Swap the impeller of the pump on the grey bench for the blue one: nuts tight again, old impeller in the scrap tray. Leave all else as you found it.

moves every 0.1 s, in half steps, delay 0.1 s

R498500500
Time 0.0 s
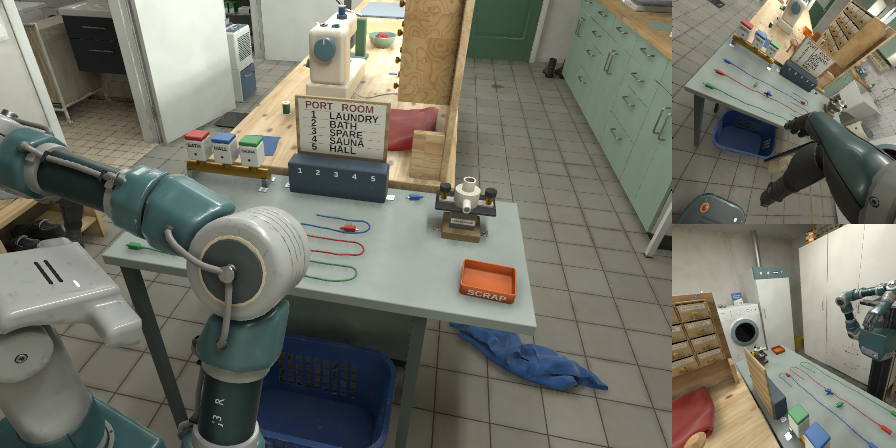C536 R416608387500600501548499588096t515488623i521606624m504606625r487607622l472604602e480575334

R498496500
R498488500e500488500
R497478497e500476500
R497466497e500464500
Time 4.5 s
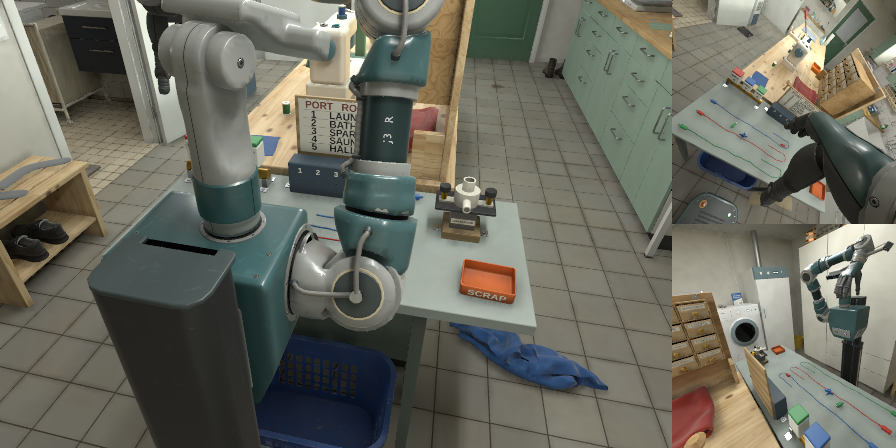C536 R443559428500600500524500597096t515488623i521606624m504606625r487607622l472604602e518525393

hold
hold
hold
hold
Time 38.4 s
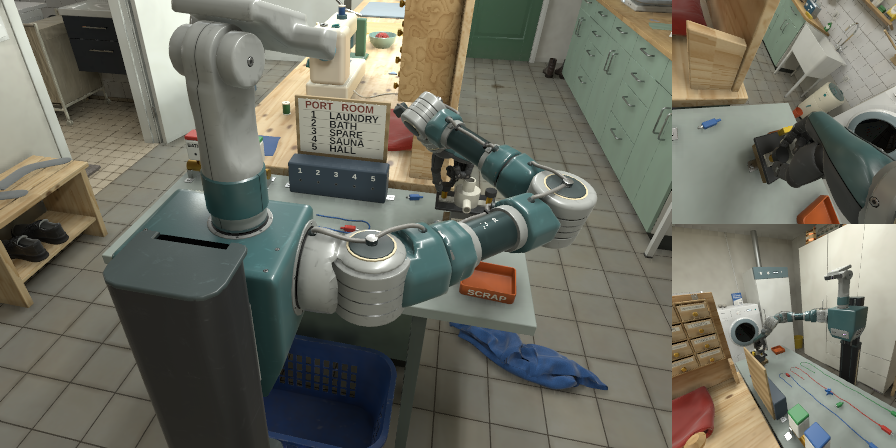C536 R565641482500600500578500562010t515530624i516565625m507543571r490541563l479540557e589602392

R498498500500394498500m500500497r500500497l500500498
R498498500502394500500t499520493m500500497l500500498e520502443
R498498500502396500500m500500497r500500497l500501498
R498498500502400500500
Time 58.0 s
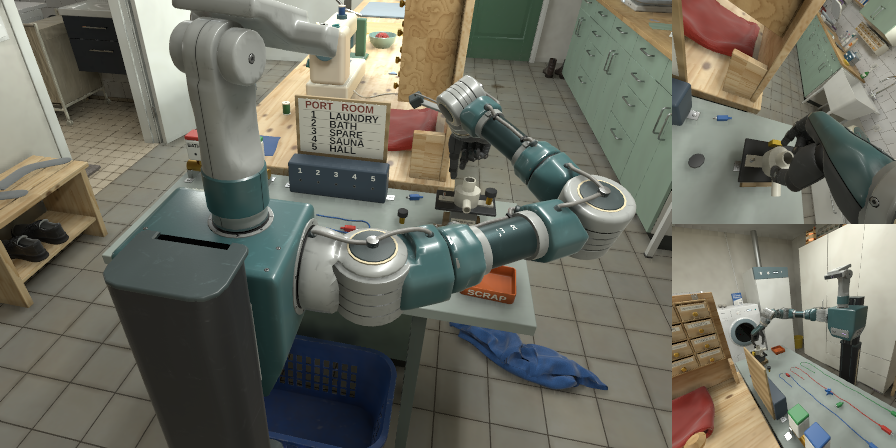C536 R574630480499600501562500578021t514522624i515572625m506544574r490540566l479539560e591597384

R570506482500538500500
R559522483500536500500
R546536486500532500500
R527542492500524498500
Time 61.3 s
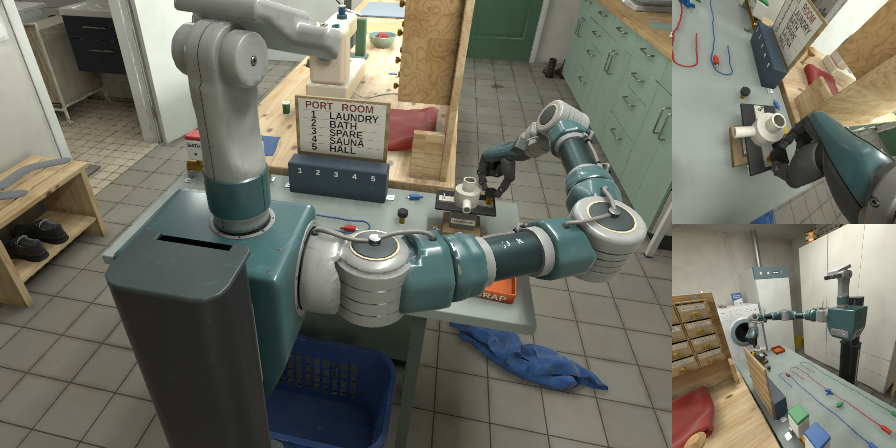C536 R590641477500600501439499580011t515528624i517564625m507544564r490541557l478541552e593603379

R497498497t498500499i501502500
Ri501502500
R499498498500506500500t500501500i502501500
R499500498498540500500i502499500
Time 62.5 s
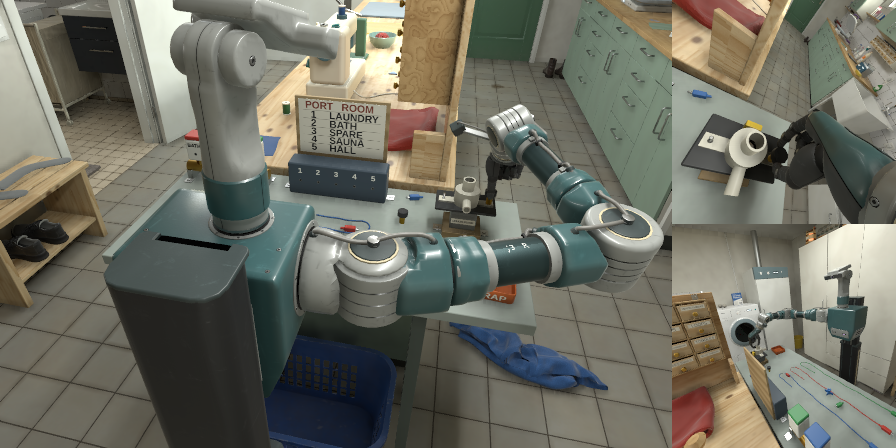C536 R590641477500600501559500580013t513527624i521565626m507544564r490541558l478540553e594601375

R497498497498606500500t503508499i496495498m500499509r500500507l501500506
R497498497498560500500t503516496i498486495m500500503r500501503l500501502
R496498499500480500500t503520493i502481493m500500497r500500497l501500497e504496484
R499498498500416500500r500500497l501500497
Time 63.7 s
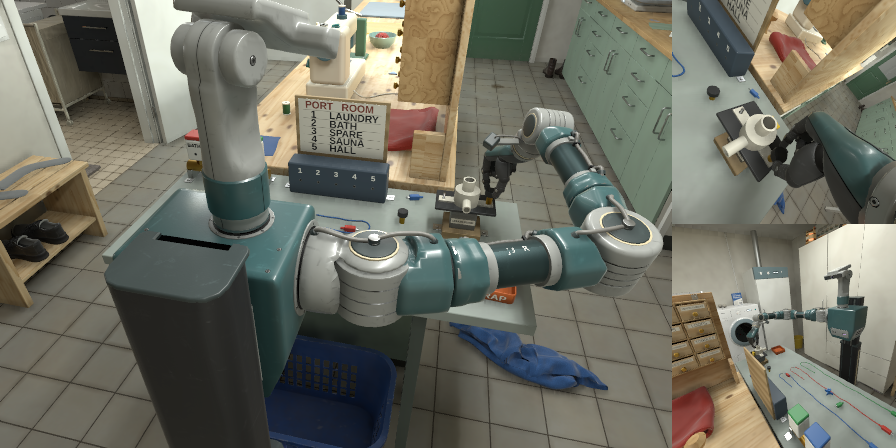C536 R590641477500600500461500592010t515529624i516565625m507544564r490541558l479540552e594603374

R496496499502446499500t500499500
R496498499500526500500t500498500i500501500m500499501
R499498496498582500500
R497498497500596500500
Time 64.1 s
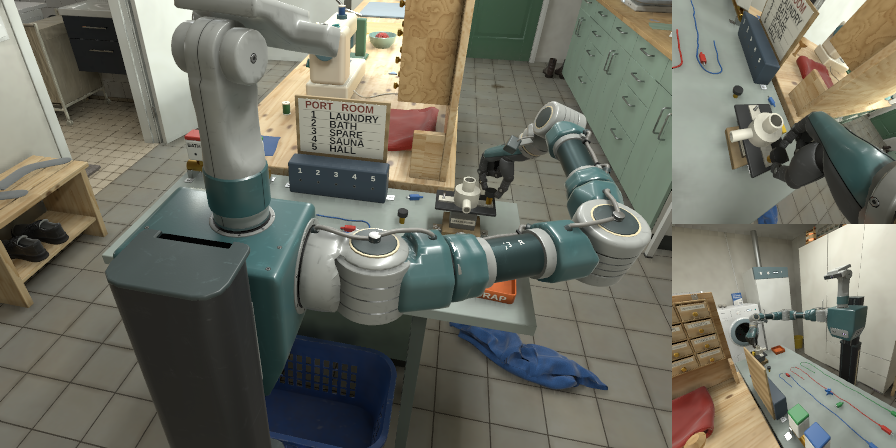C536 R590641477500600500456500590014t515526624i516567625m507543566r491540558l478540553e594603377

R498498500500594500500
R498500500500592500500e501488488
R498500500500592500500
R496498499500598500500
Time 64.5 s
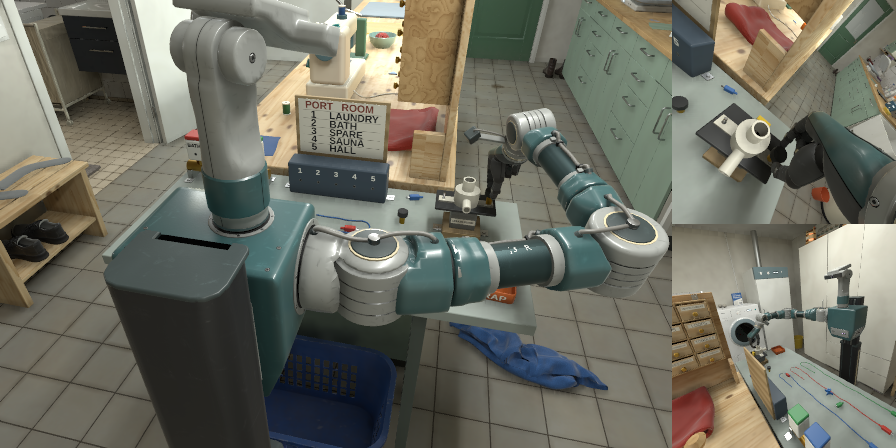C536 R590641477500600500527500596014t515527624i516567625m507543566r491540558l478540553e595600371

R496500499500606502500i499500500m500500505r499500505l501499504
R496500499498610500500t500502500i499499500m499500508r499500508l501499506e484490566
R496500499498608500500t501510498i501491498m499501506r499500505l500499504
R496496499499550498500t501518495i502483495m500501499r500501499l500501499
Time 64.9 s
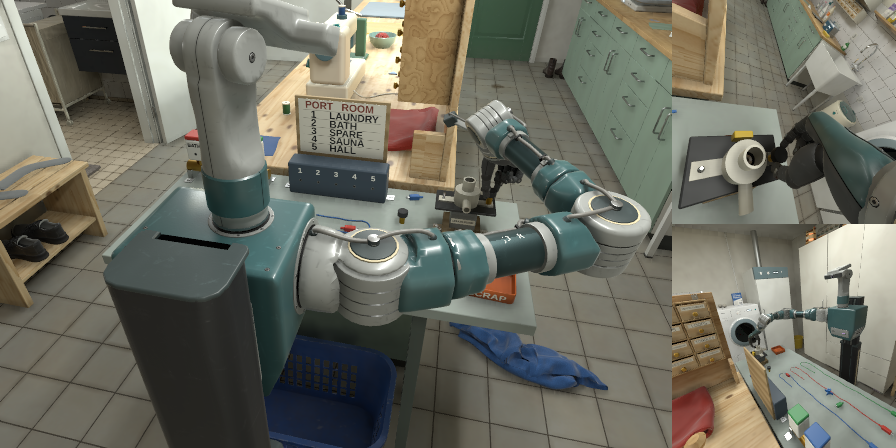C536 R590641477500600501585500552012t515528624i515566625m506543572r490540565l479539558e592599383

R498498500500466500500t502521493i503480493m500500497r500500497l501500497
R499496496500408500500t504520494m500500497r500500497l501501497
R499496496500392500500t504521494m500500497r500500497l501501498
R498496500500394498500m500500497l500500498
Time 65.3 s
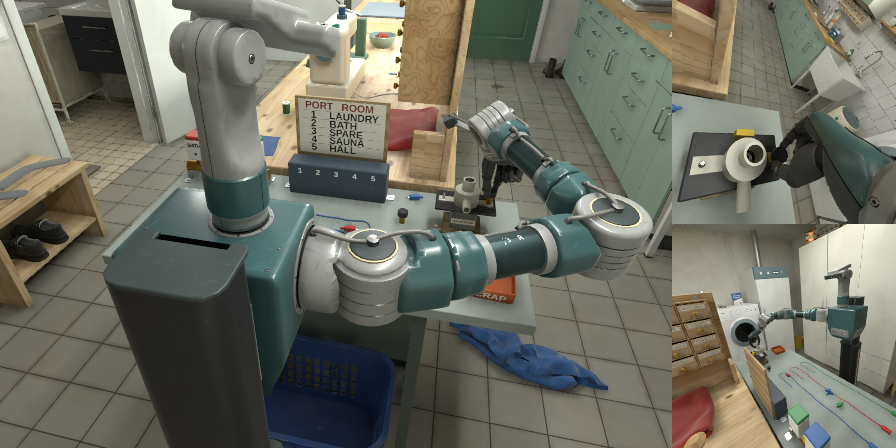C536 R590641477500600500563500578010t516529624i516565625m506543569r490540562l479540555e594600377

R498496500502400500500m500500497r500501497l500500498
R498496500504404501500
R498496500504408501500t500520493m500500497r500501497l500501498
R498496500502408500500t500516495i502484495
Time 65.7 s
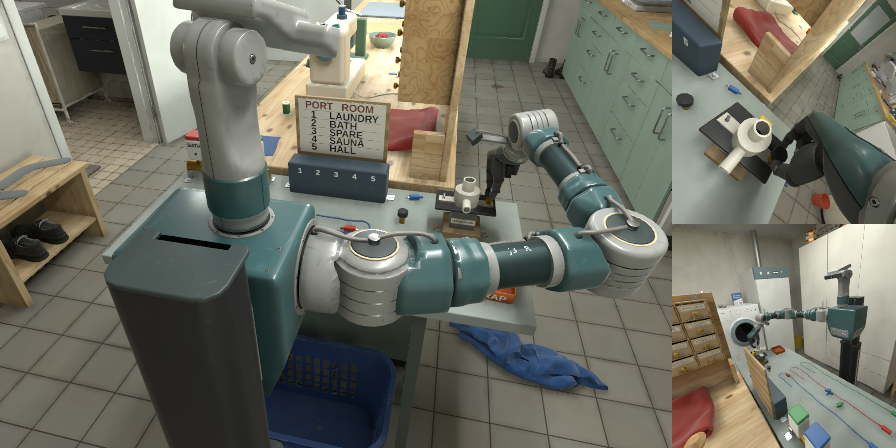C536 R590641477500600500491500600010t517530624i516565625m506543565r490541558l479540553e595602371

R496496499502402500500t500506499i501494499m500501500r500499500l501500500
R496494499502402500500t500499500i500501500m500500502r500499502l500499501
R496496499502460500500t500499500e496492526
R496498499500540500500t499498500i500501500
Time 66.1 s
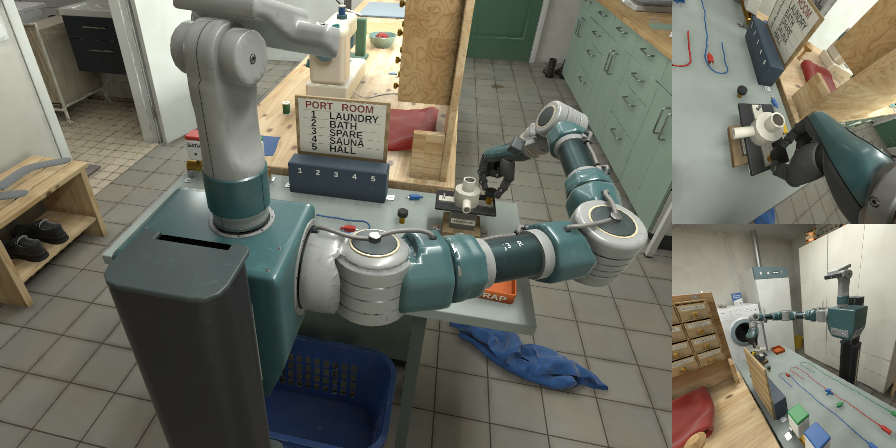C536 R590641477500600501440500580013t518526625i515566625m506544566r490540559l478540553e593603379

R497496495498588501500
R497498495500596502500
R498500500500594500500
R496500499500592500500i500499499
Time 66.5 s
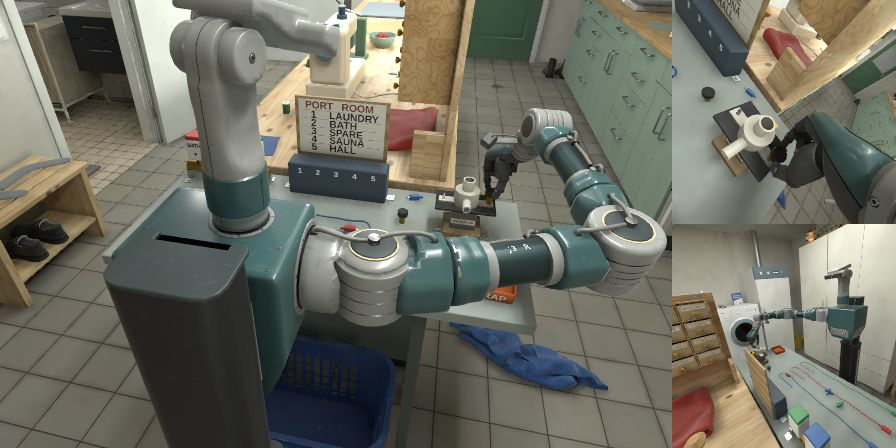C536 R590641476500600500499500600014t516527624i515568625m506543566r490541559l478540553e595601370

R496500499500594502500
R496500499500600502500t500499500l500500501
R498500500498606500500t499502500i500502501m500500508r500500507l501499507
R498498500498610500500t499507499i500497500l501499506
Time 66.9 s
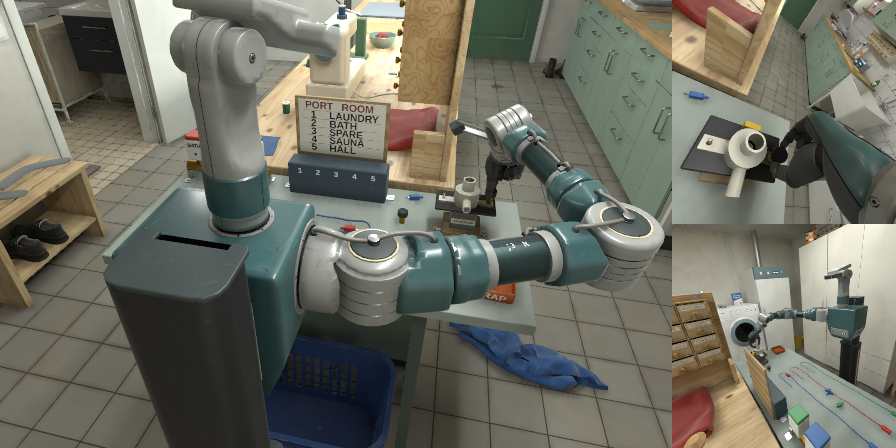C536 R590641477499600501563500578014t516527624i515568625m506543568r490540561l478539555e594600376

R496498499498602500500t500515496i502488497m500500503r500500502l501500502e478480575
R496498499500536500500t502522493i503480494m500500497r500500497l501500497
R498496500500456498500l501500497
R500498498500408500500t505521493i503482494m500500497r500500497l500500498
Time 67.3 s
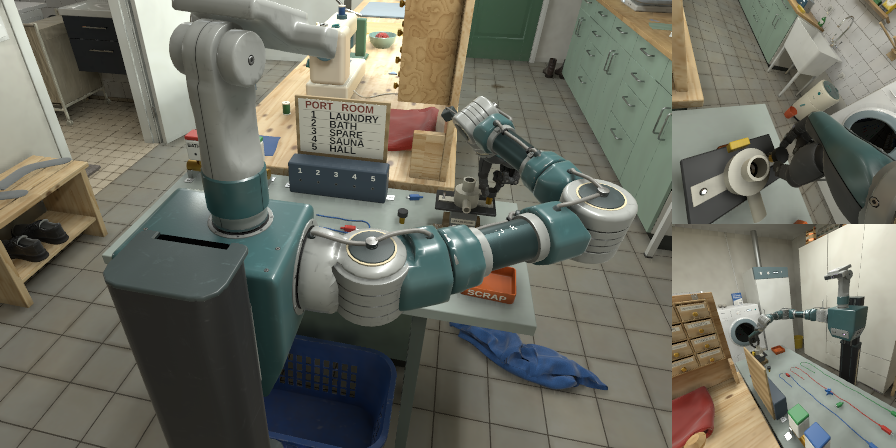C536 R590641477500600501581500559009t514530624i516565625m507543570r490540562l479539556e593599380

R500498498500396500500i502482494m500500497r500500497l500500498
R498496500500398500500m500500497l500500498
R498496500502400500500t502521493m500500497r500500497l500501498e504502466
R498496500504404501500
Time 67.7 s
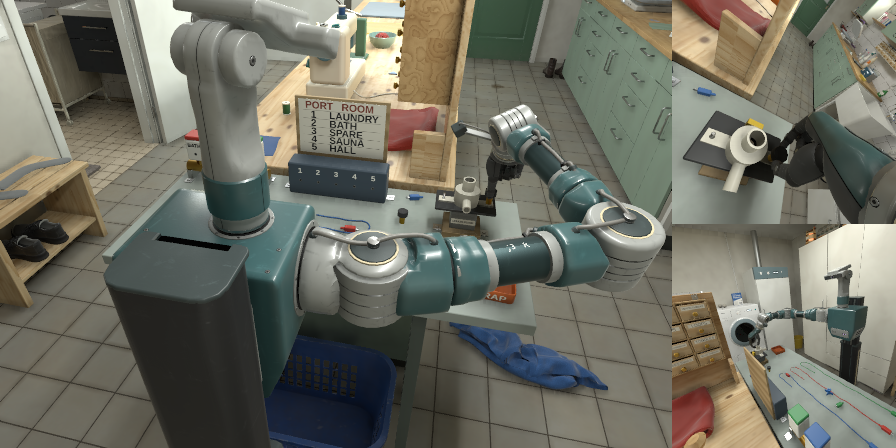C536 R590641476500600499523501597009t516530624i515565625m507543566r491540559l479539554e595600371

R498496500504408501500m500501498r499501498l500501498
R498496500502408500500t501512497i502490497m500500499r500501500l500500499
R496496501502402499500t500501500i500499500m500500501r500500501l500499501
R496494501504414499500t500499500i500501500
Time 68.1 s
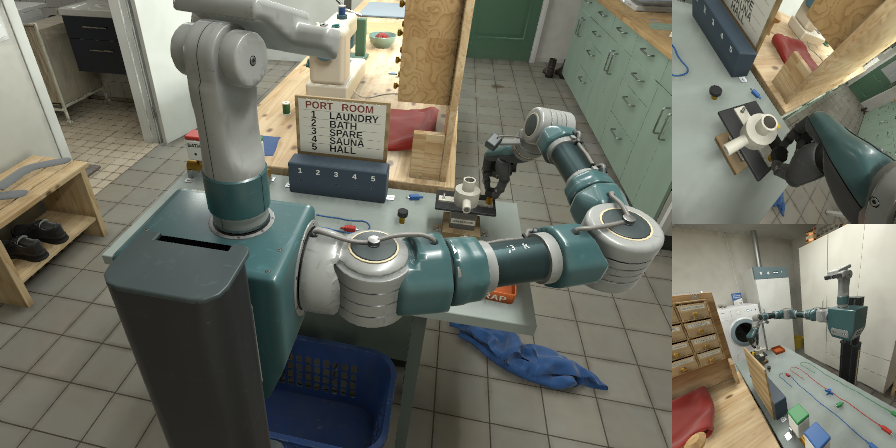C536 R590641477500600500459500591011t517529624i515566625m507543565r490541558l478540552e594602375

R494496499504450501500t499499500i500501500
Rt499500499i500502500
Ri500501500
Ri500499500
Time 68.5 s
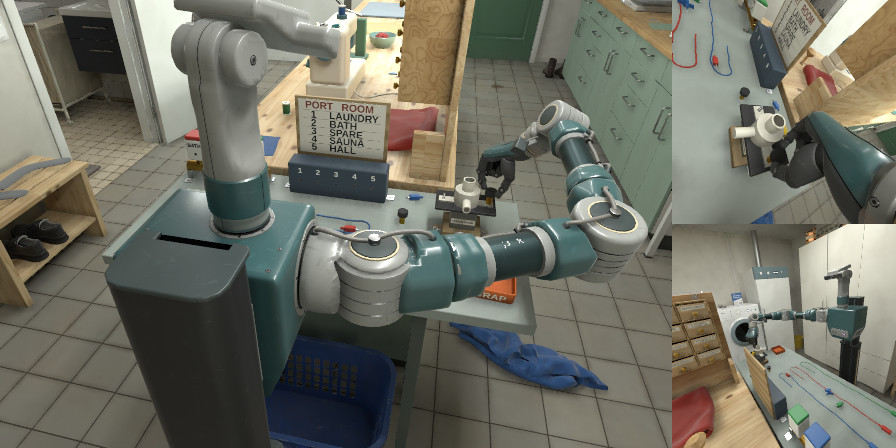C536 R590641477500600501440499580014t516526624i515567625m507543566r490540559l478539554e593602379

R498500500498514500500
R498500500498550500500
R499498498498582500500
R497498495498594500500t500502500e506486456
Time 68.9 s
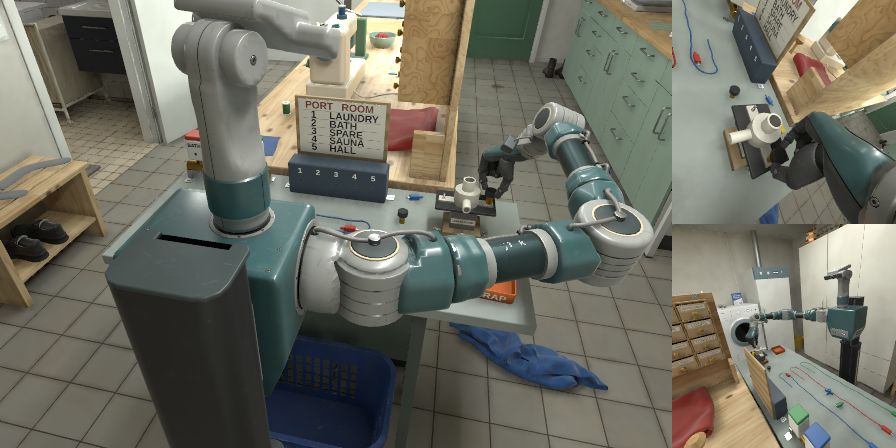C536 R590641477500600500467500594014t516526624i515566625m507543566r490540559l478539554e594602373

R497498497500594500500
R498500500500594500500
R498500500500594500500
R498500500500598502500
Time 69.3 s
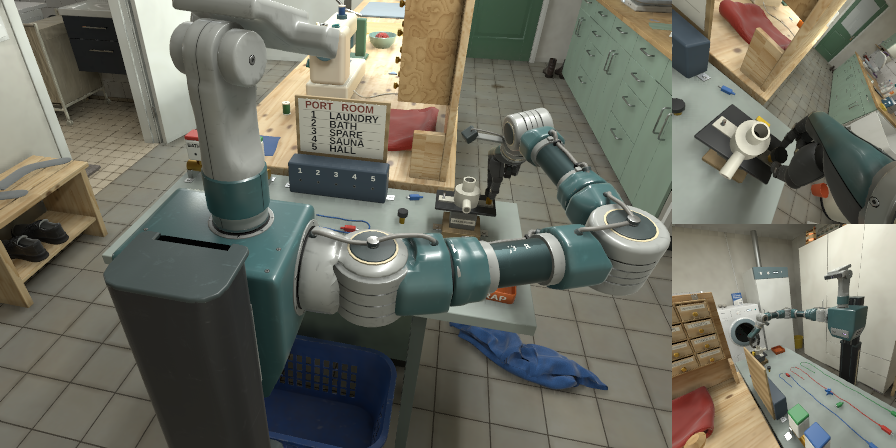C536 R590641477500600500531500595013t516527624i515567625m507543566r490540559l478539554e595600371

R496498499500602502500t499500500i500501500m500500505r500500504l501500504e490490549
R496498499498606500500t500508498i501493498m500500507r500500506l501500505
R496498499498604500500t501516496i502485496m500500503r499501503l500501502
R498498500498546500500t502520494i503480494m500500498r499501498l500501498e490494535
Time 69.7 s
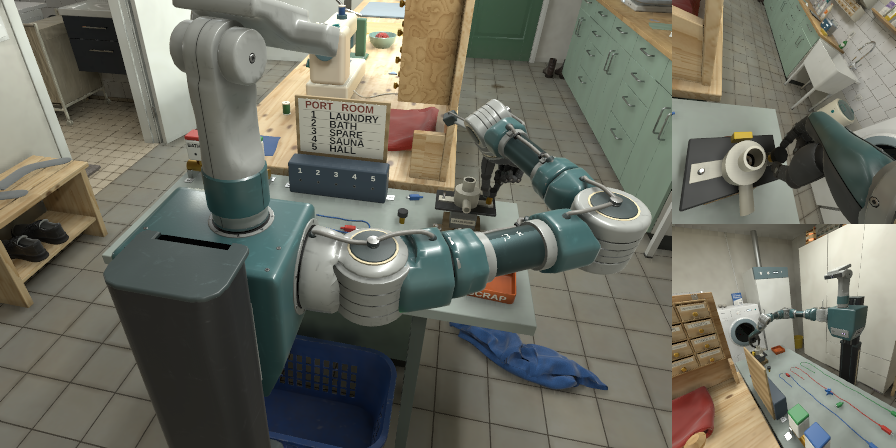C536 R590641477500600501586500551010t514529624i515565624m507543571r490540563l479539558e592598383

R499498498500464500500
R499498496500408500500t505520494m500500497r500500497l501501498
R499498498500390498500t504520494m500500497r500501497l501501498
R498498500500392498500m500500497l500501498
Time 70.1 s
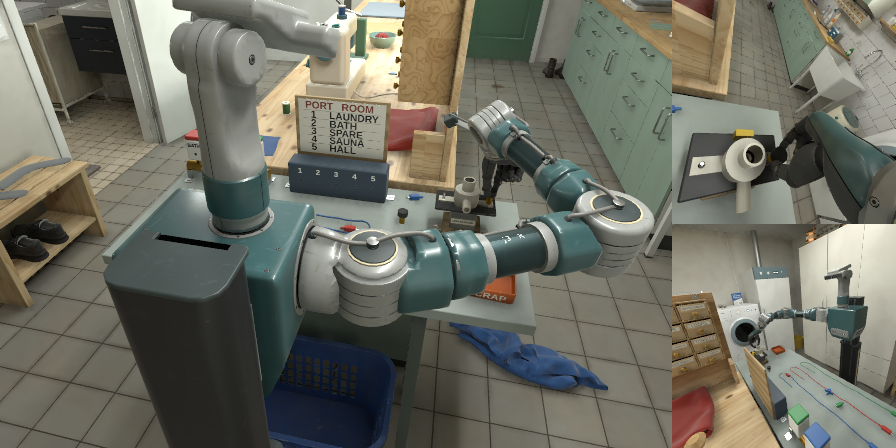C536 R590641477500600500555500583009t516529624i516565625m507543567r490541560l479541554e594599374

R498498500502400500500t501519494m500500497r500501497l500500498e504502466
R498498500502406500500
R498498500502408500500m500501498r500501498l500501498
R496498499502406500500t500515495i502485495l500501499
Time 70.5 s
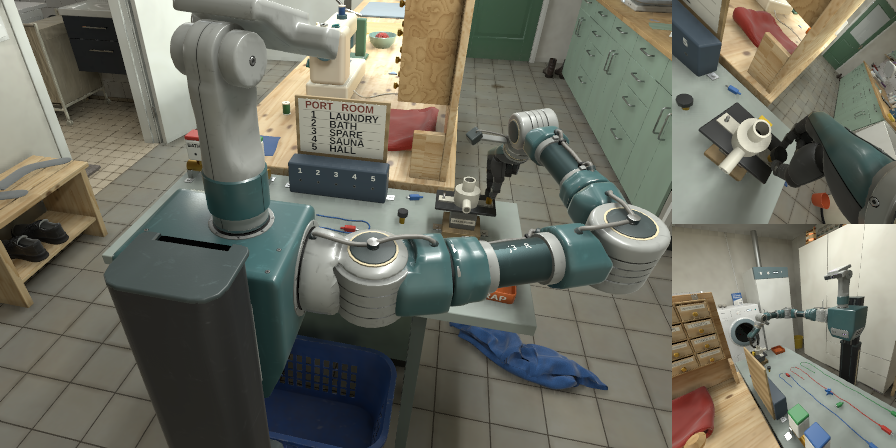C536 R590641477500600500491500600010t516529624i516565625m507543564r490542557l478541552e595600371

R496496499502404500500t500506499i501494499m500500501r499500500
R496496499502404499500t500499500i500501500m500499501r500499501l500499501
R496496499502456500500t500499500i500501500
R496498499500534500500t499499500i500502500
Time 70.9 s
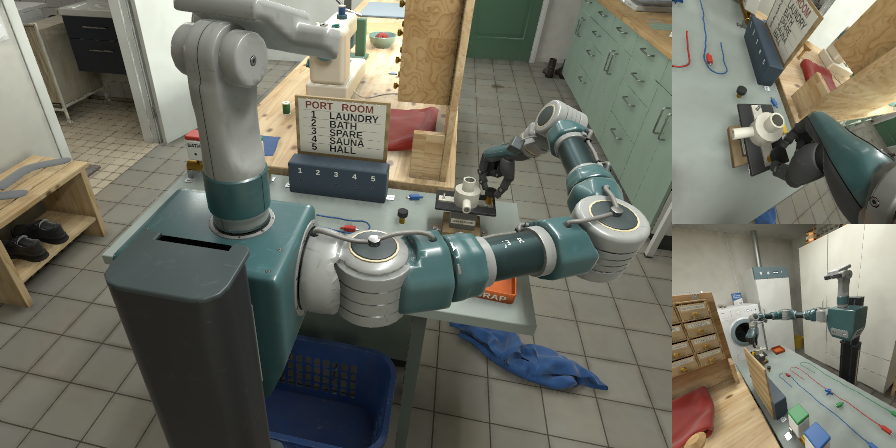C536 R590641477500600500440500580013t517526624i515566625m507543564r490542557l478541552e593602379

R499498496498584500500i500501500e511490445
R497498495500596500500
R497500497500594500500
R496502499500594500500i500499500
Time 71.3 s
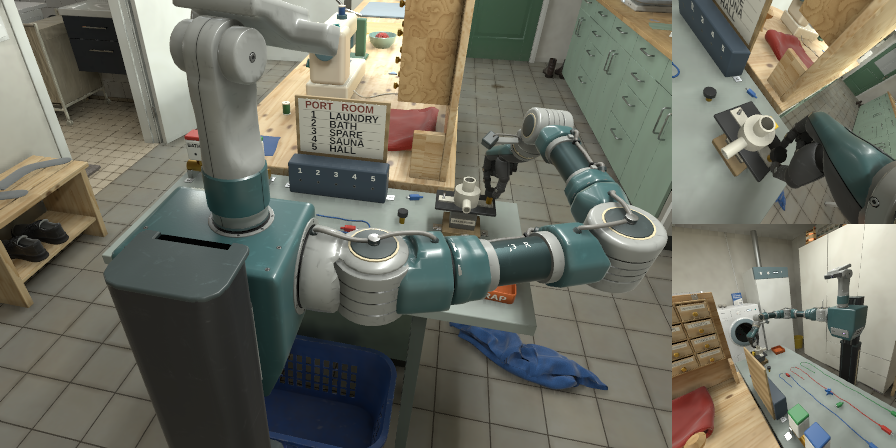C536 R590641476500600500497500600013t516527624i515567625m507543564r490542557l478541552e595600370

R496500499500594500500
R498498500500598500500e494486527
R498498500500606500500t499501500i500501500m500500508r500499508l501498507
R498496500498610500500t499506499i500496499m499500510
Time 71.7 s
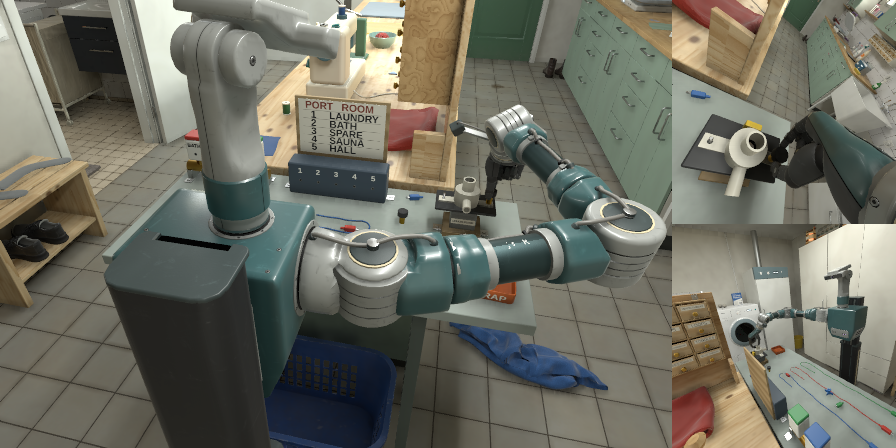C536 R590641477500600501562500579013t516527624i515567625m507543566r490541559l478540554e594598375

R496498499498606500500t501514497i502488497m499501505r500500504l501499503
R496498499500542500500t502521493i503481494m500501498r500501497l501501498
R498498500500458500500t504521493i503482494m500500497r500500497
R499498498500404500500i502481494m500500497r500500497l501501498e518506430
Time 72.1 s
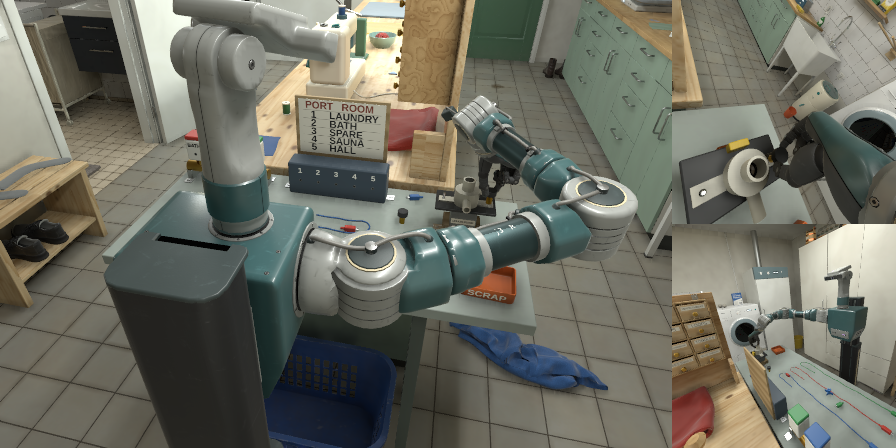C536 R590641477500600501581500558010t513529624i516565625m506543570r490541561l479540556e593598381

R499498498500390500500t504518495i502483495m500500497r500500497l500500498
R498498500502394500500t502519494m500500497l500500498
R498498500502400500500t501520494i503481494m500500497r500501497l500500498
R498498500502406500500m500500497l500501498
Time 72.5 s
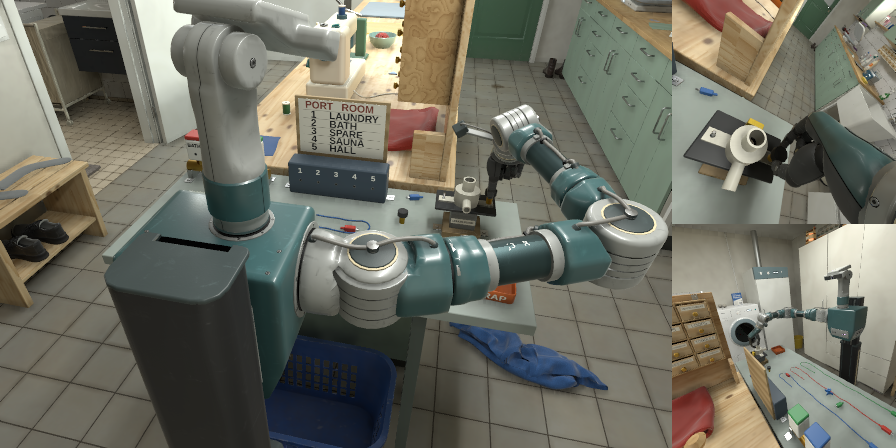C536 R590641476500600500521500598010t516530624i515565625m506543566r490541559l479540554e595599370

R496498501502408500500r500501498l500501498
R496498499502406499500t501515496i503485496
R496496499502404499500t500505499i501495499m500500501r500500501l500500501e491504545
R496496499502406500500t500499500i500501500
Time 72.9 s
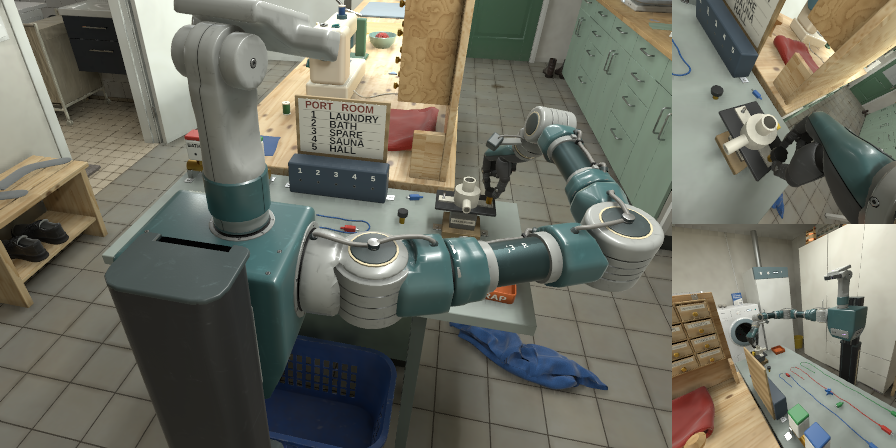C536 R590641477500600500457500590010t516529624i516565625m506543564r490542557l478541552e594601375

R496498499502462500500i499501500
R497498497502538500500t500499500i500502500l500499500
R497498493500584500500t500500499
R497498495500594500500i500501500
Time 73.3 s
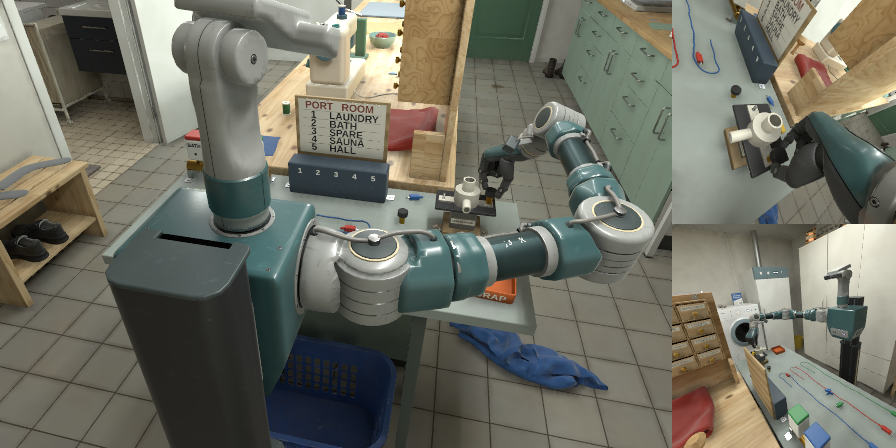C536 R590641476500600500465500594014t516526624i515568625m506543565r490542558l478540553e594601373

R498500501500594500500
R498500501500594500500e500484492
R496500499500594502500t500499500m500500501r500499501l501500501
R497498497500598500500m500500502r500500502l501500502
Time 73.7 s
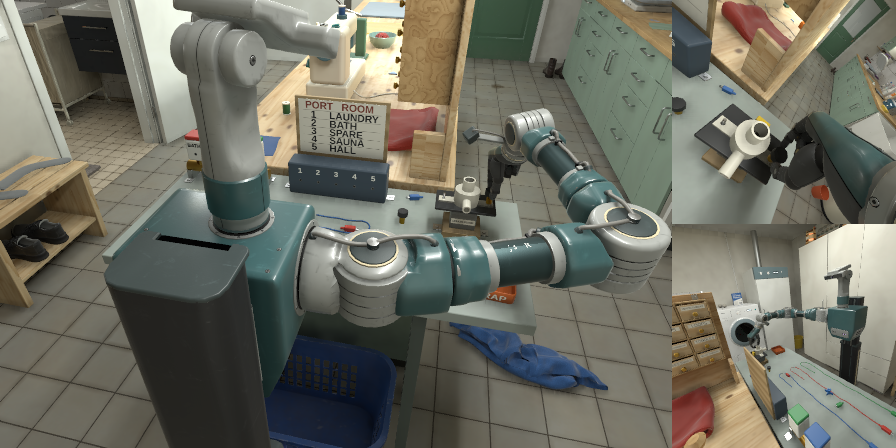C536 R590641477500600501529499596015t516526624i515568625m506543565r490542558l478540553e595598370

R496498499498606500500t499500500i500499500m500500509r500499508l501499507
R496498499498610500500t499503500i500497500
R496498499500606500500l500500504
R498498500500542500500t500503500i500497500
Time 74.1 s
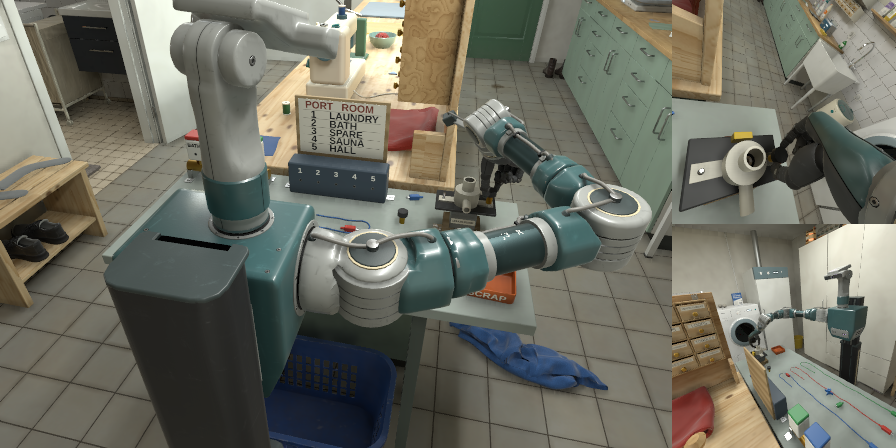C536 R590641477500600501586499551013t515527624i515567625m507543574r490541566l479539560e592597383

R499498498498458500500t501505499i501494498r500500499l500500499e509502469
R501500494498404500500t501512497i502486496m500500497r500500497l500500497
R499498494500392500500t501520494i503481493l501500497
R499498498502394500500m500500497r500500497
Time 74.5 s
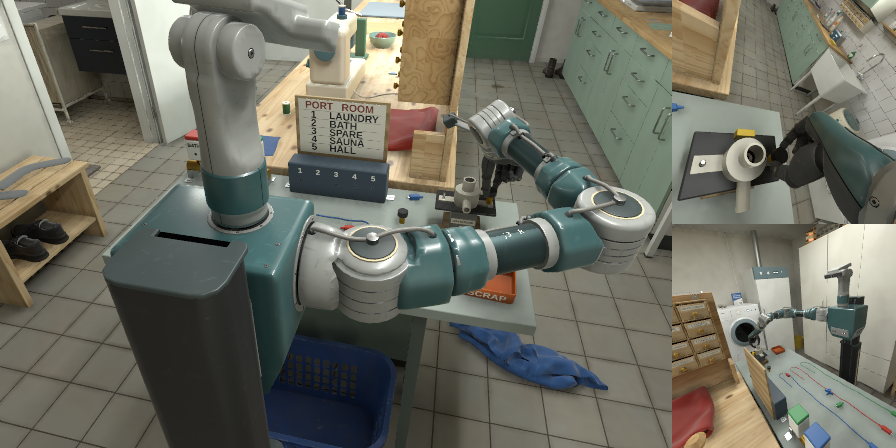C536 R590641477500600500554500584010t517529624i515565625m507543572r490541564l479539557e594598374

R499498498502400500500i503480493m500500497r500500497l501501497
R500498498502406500500m500500497
R500496498502406500500m500500497r499500497l500500498
R500496500504406501500t499514496i503485496r500500498l500500499
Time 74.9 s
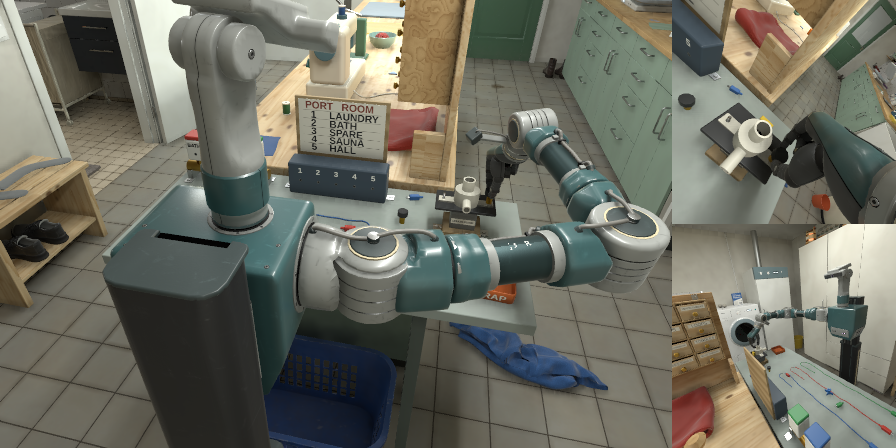C536 R590641477500600499489501599010t517529624i515564625m507544568r490541561l479540554e595600371

R500496500504404501500t500505499i501495499m500500501r500500501l500500501
R498496500504406501500t500499500i500501500
R498498500502462500500i499501500
R498498500500536500500t499498500i500501500
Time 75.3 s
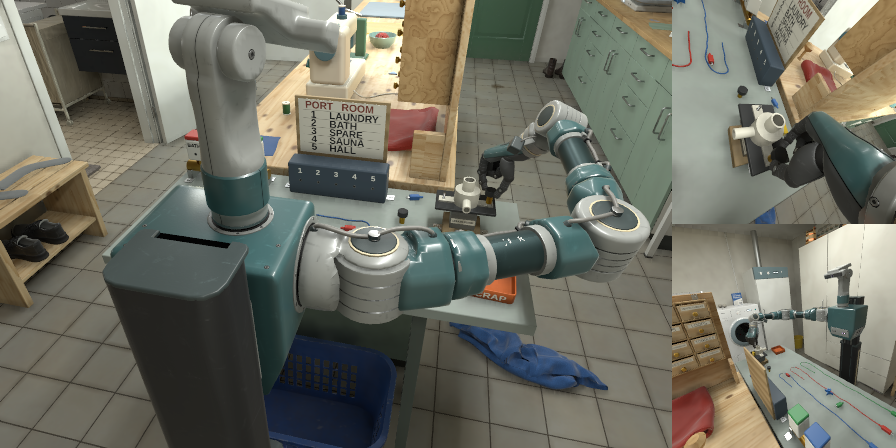C536 R590641477500600500440500580013t518527624i515566625m507543569r490540561l479540555e593602379

R497496495500584500500i500501500
R497496497500594502500
R496498499500594502500
R498502500500592502500i500499499
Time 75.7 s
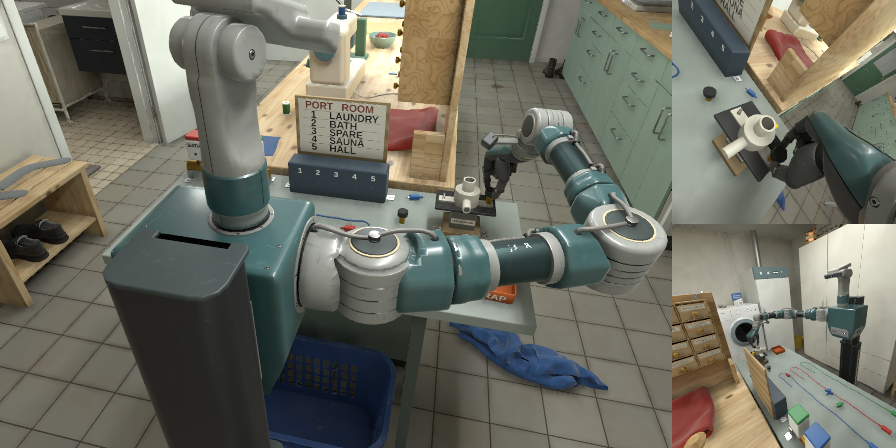C536 R590641476500600500497500600014t518527624i515567625m507544569r490540562l479540555e595601370

R498500500500594500500
R499500498500600500500
R496498499500606500500t498500501i500501501m499500505r500500505l500499504
R496498499498610500500i500503501
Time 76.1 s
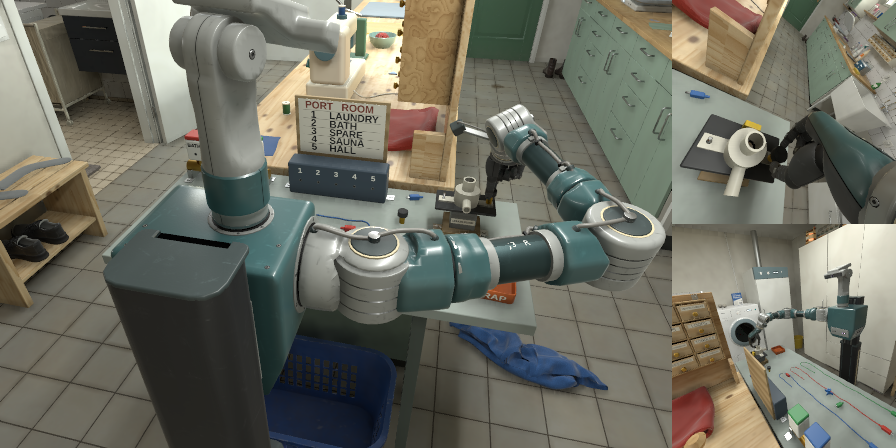C536 R590641477500600501562499579014t517526624i515568625m507543570r491540563l479539556e594600375

R496498499498606500500t498507498i500495499m500500503r500500503
R496498499498544500500t500516495i502484496m500500498r499500497l500501498
R498500500500462500500t500501500i500497500m500500501r499500500l500500501
R501498496500410500500t501504500i500498500m500500501l500500501
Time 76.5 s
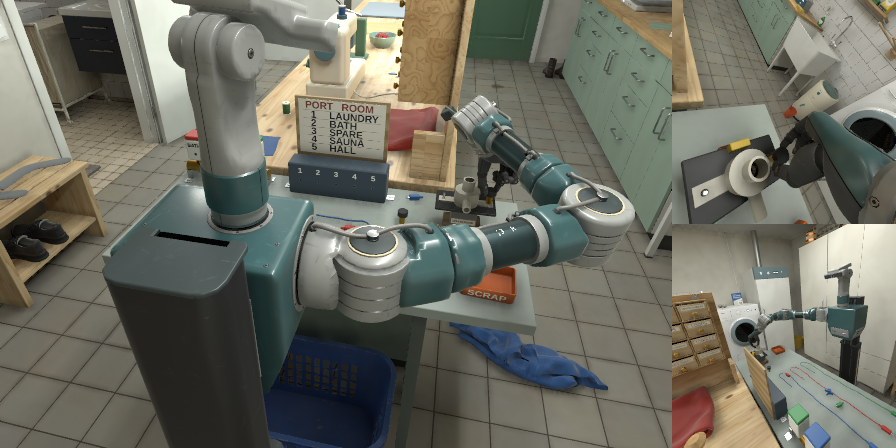C536 R590641477500600501582500558011t515529624i515566625m506543572r490540564l478539558e593601381

R501498496500398500500t501512497i501491497m500500499r500500499l500500499
R498498500500398500500t501520494i503483495m500500497r500500497l501500497
R498498500502400500500t500520493i503481494m500500497l501501497
R498498500502404500500t500521493i503481494m500500497r500500497l501501498
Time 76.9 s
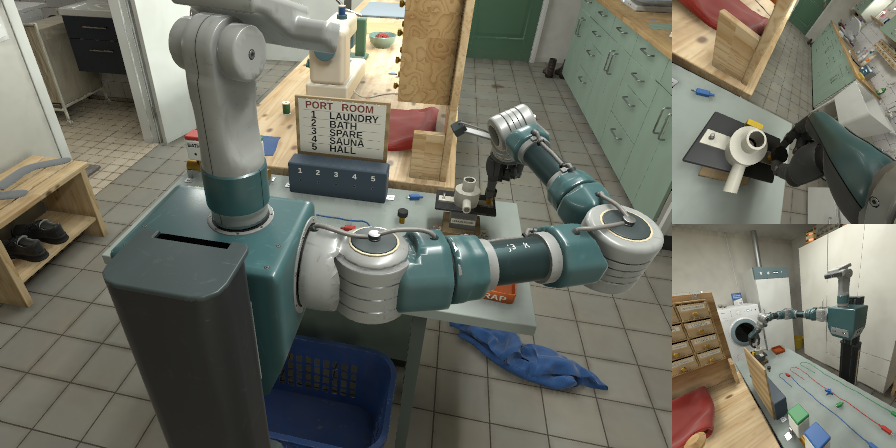C536 R590641476500600500533500594010t516530624i516565625m506543571r490540563l479539557e595602372

R498498500502408500500m500500497r500500497l501501498
R498498501502406500500t500512497i501488497m500500499r500500499l500500499
R496496501504404501500t500502500i500498500m500500501r500500501l500499501
R496496501504412501500t500499500i500501500m500500502r500500502
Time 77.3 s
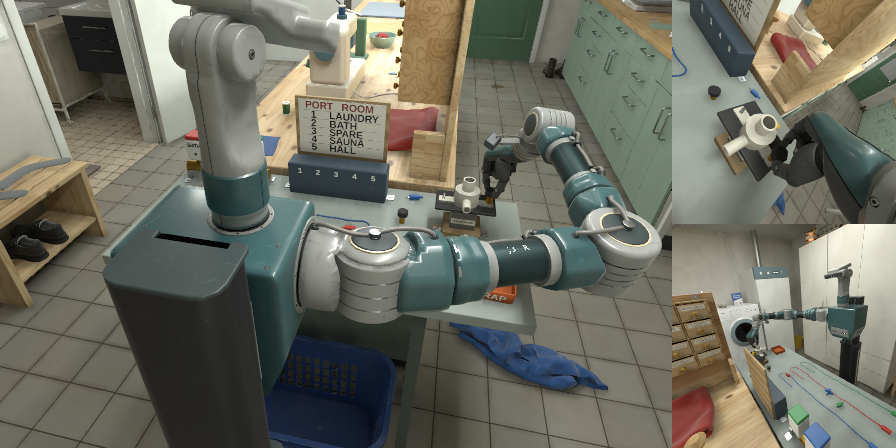C536 R590641477500600500460500592011t516529624i516566625m506543569r490540561l479540555e594604375

R496498499502446500500t500499500i501502500
R494498499i500502500
R495496497500496500500i500501500
Rt499501499i499499500
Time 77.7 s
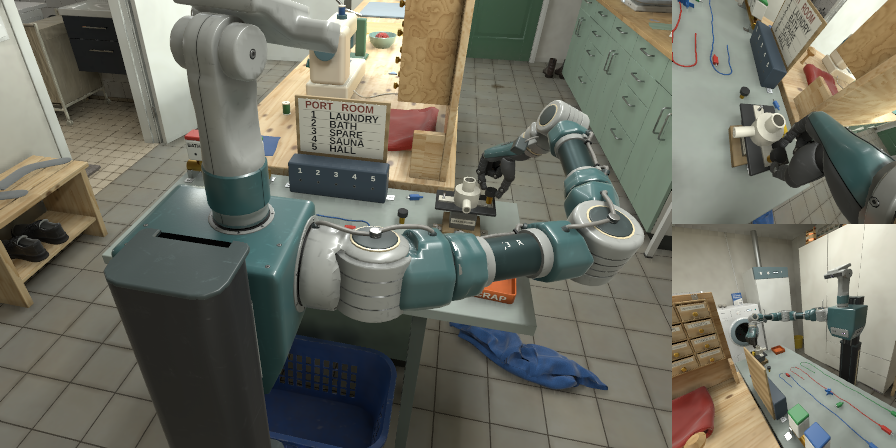C536 R590641477500600501439499580014t516526625i516568625m506543570r490540563l479539556e593605380

Ri500499500
R496500499498512500500
R498500500498548500500
R499500498498582500500
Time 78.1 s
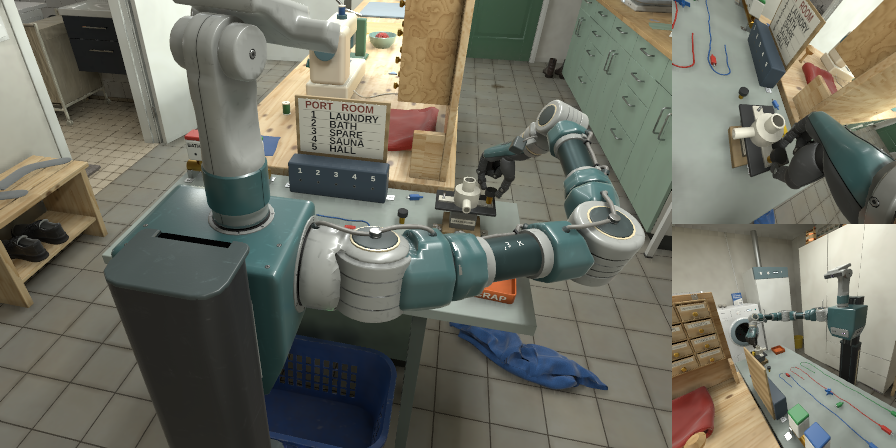C536 R590641477500600500450500587014t516526624i516567625m506543570r490540563l479539556e594604377

R497498495500596500500t500502500
R497498497500596500500
R498498500500596500500
R498500501500596502500
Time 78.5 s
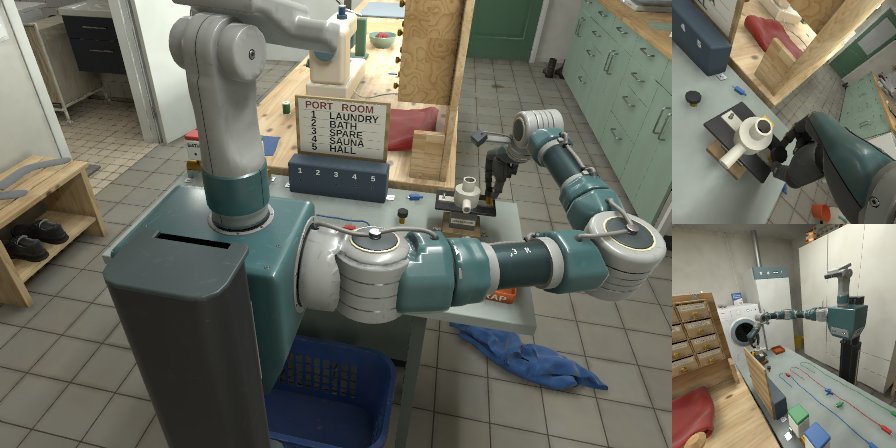C536 R590641476500600500515500599013t515527624i516567625m506543570r490540563l479539556e595603371

R496500499500598502500t501500500i500499499
R496500499500602500500t500499500i499500500m500500504r500500504l500500503e493492548
R496500499498606500500t500501500i499499500
R498498500498604500500t500510498i500491498m500500501r500500501l500500501
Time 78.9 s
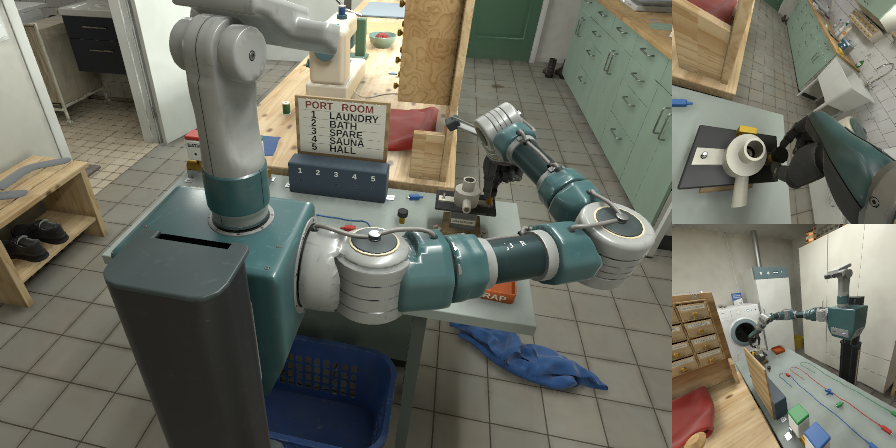C536 R590641477500600501576500565014t515527624i516567625m506543573r490540566l478539559e593602379

R498498500498546500500t501518495i502483495m500500497r500500497l501501498
R499498498498464500500t502521494i503481494
R499498494500408500500t504520494m500500497r500500497l501501497
R499498496502390499500t503521493i503482494m500500497r500500497
